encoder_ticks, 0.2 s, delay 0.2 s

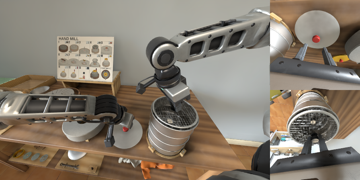R joints 140 50 -123 133 112 -102 169, 288 -272 217, -6 -43 -90, 99 -15 0, 23. L joints 94 8 -103 106 -113 62 -119, 390 -103 78, 31 -32 -90, 72 70 0, 52. Torso joints 361. Base. Camera 121 -36 453, 76 -34 -56, -40 -91 0
3640,2621,644,3562,3328,886,3966,23,3119,2136,873,3260,764,2755,692,52,361,0,0,2048

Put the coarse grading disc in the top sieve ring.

3586,2618,617,3587,3267,931,4001,0,3074,2125,835,3240,704,2727,711,52,361,0,0,2048
